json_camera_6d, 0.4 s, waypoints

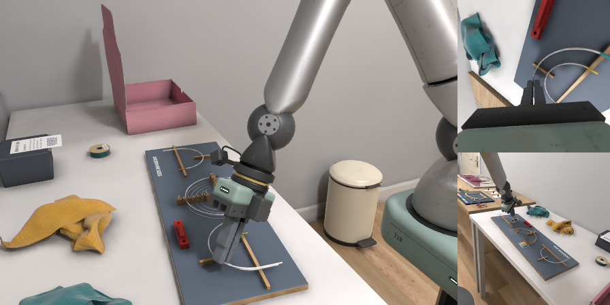R -10 167 665, -35 93 4, 59 19 78, 3. Camera 1329, -1 -90 -44
{"arm": {"position": [-0.010, 0.167, 0.665], "rotation": [-0.723, -0.297, 0.624, 0.594, 0.194, 0.781], "gripper": 0.003}}

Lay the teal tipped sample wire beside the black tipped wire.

{"arm": {"position": [-0.044, 0.096, 0.771], "rotation": [-0.730, -0.291, 0.619, 0.588, 0.193, 0.785], "gripper": 0.000}}
